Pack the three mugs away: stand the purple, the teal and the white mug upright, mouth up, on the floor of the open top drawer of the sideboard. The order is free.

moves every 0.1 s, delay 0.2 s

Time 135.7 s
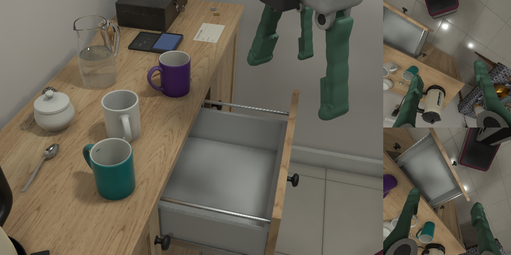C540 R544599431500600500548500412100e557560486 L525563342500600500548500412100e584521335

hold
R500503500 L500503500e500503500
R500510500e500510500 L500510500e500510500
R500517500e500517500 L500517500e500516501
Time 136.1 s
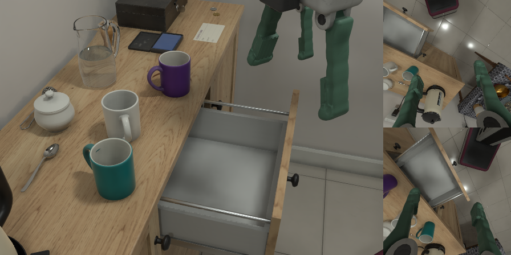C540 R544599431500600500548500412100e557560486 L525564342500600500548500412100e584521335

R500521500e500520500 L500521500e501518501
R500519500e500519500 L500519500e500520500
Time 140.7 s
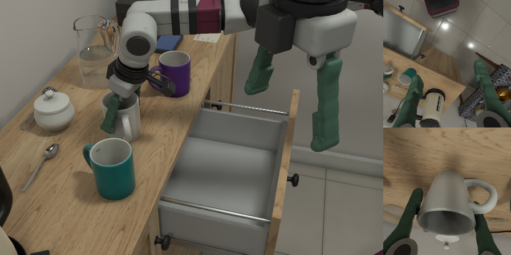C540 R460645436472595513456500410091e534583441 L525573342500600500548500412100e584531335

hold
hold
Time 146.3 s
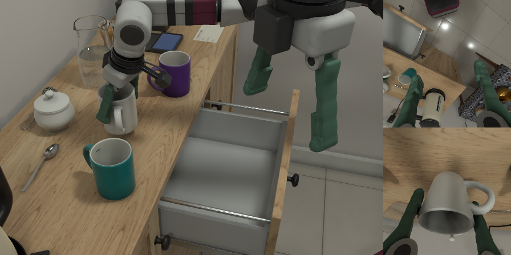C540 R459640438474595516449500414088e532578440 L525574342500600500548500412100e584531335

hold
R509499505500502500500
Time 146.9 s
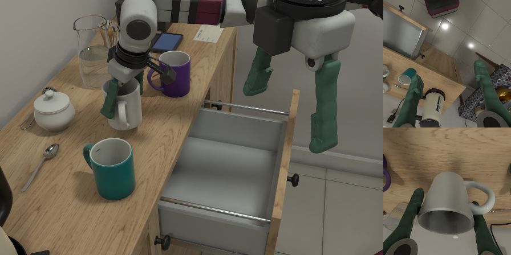C540 R463637440474595517446500416088e536585447 L525574341500600500548500412100e584531335

R550498525500514499500
R549498525500515499500
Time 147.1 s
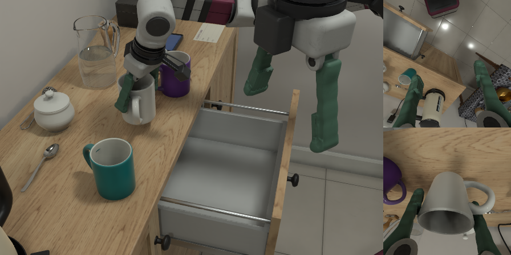C540 R469637443474595518441499419088e541591456 L525574342500600500548500412100e584531335

R549498524500516498500
R549497524500516498500
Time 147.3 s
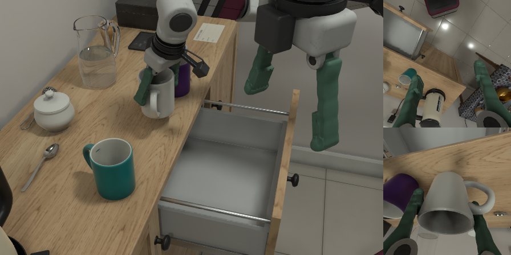C540 R482637449476595521432499427088e548593466 L525573342500600500548500412100e584531335

R549497525500516499500
R549498526500516499500
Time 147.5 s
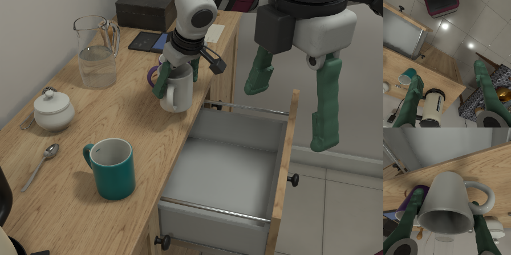C540 R493636455479595524424500436088e553591475 L525573342500600500548500412100e584530335

R549500525500516499500
R546509523499515499500
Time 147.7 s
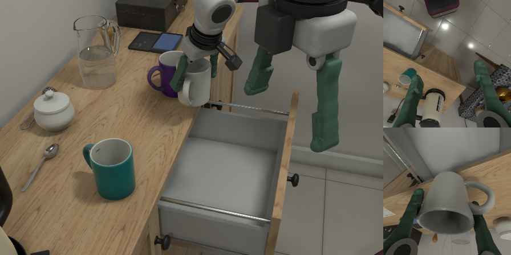C540 R503636460482595526417500445088e559587483 L525573342500600500548500412100e584530335

R542520520499515499500
R532533515500514499500
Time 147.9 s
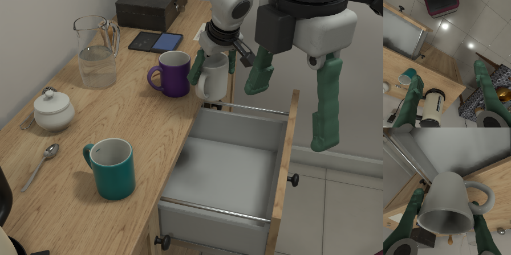C540 R514636465485595528411500455088e565580490 L525573342500600500548500412100e584530335

R520544510500512499500
R510550505500507500500
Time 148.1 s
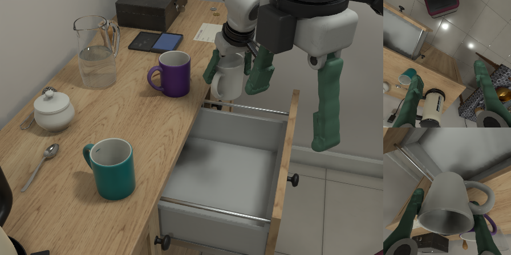C540 R523641470489595529406499465088e571575495 L525573342500600500548500412100e584530335

R504551502500503500500
R501551500
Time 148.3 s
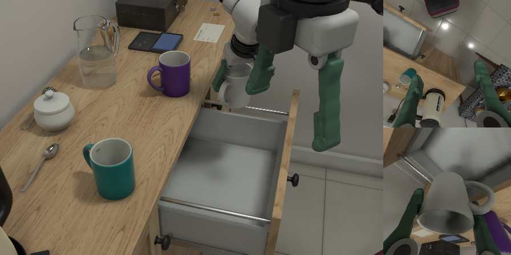C540 R528651472492595530403500474088e574582495 L525573342500600500548500412100e584530335

R501551499
R501551499
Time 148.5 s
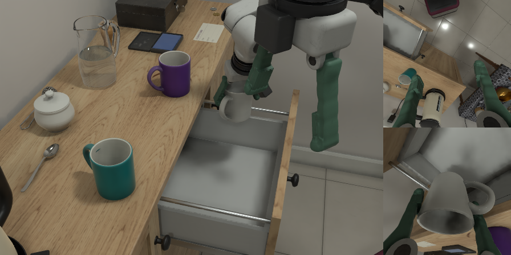C540 R529659473493595530403500476088e578593492 L525573342500600500548500412100e584530335

R500550499
R499546500
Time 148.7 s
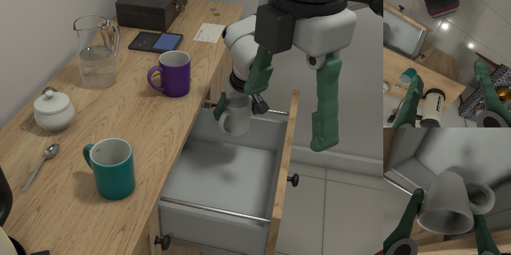C540 R529674473494595530403501477088e580603487 L525573342500600500548500412100e584530335

R499540500
R500530499
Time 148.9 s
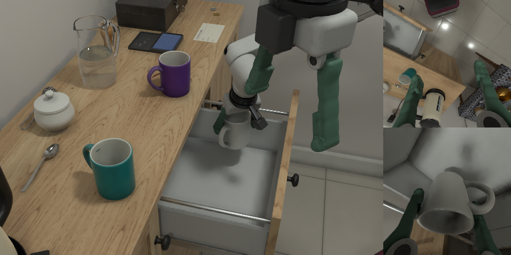C540 R529683473494595530403501477088e582610482 L525573342500600500548500412100e584530335

R500520499
R499511500
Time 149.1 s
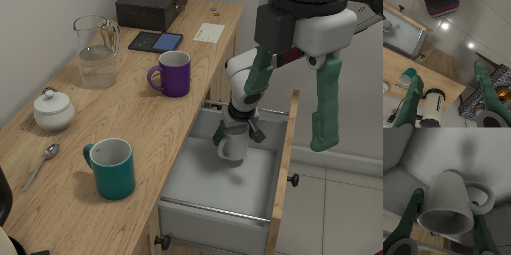C540 R529695473494595530403501477088e582615477 L525573342500600500548500412100e584530335

R500505500500500501512
R500504501
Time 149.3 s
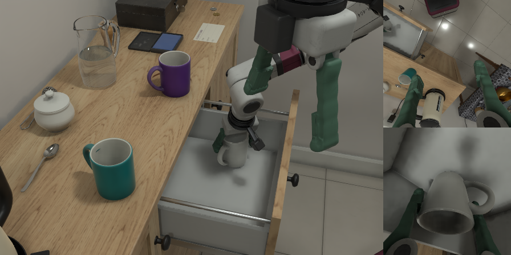C540 R529700472493595530403501477088e582617474 L525573342500600500548500412100e584530335

hold
hold
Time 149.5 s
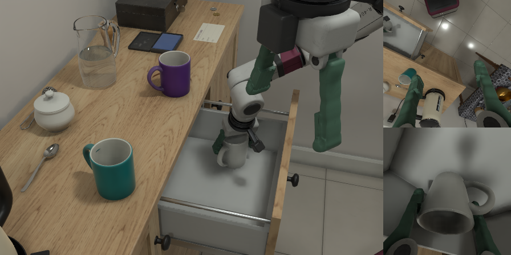C540 R529701472493595530403500477088e582617474 L525573341500600500548500412100e584530335

hold
hold
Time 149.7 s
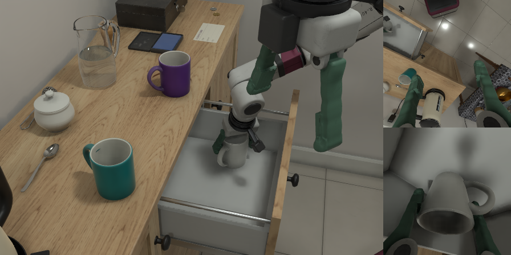C540 R529701472492595530403499477088e582617474 L526573341500600500548500412100e584530335

hold
hold
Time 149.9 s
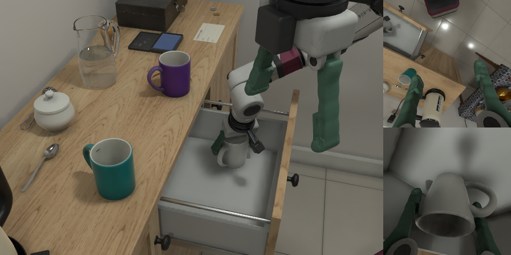C540 R529702473493595530403500477099e582618473 L525574342500600500548500412100e584530335

hold
R499489500
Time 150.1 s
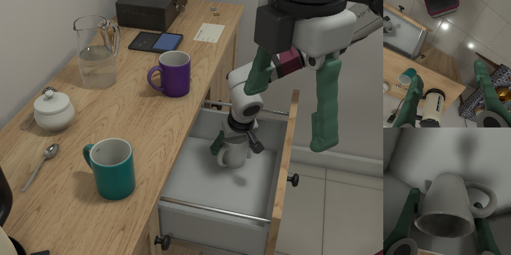C540 R529702473493595530403500477100e581618473 L525573342500600500548500412100e584530335

R499477500
R500464500
